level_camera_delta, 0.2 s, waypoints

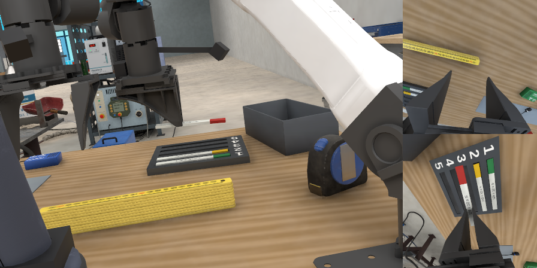R -59 129 710, -1 99 15, -5 15 -99, 11. L -196 96 467, 3 100 -2, -99 3 -12, 75. Camera 203, -3 22 97, 99 14 0

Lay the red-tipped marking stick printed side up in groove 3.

R496530501495495497495 L500500500
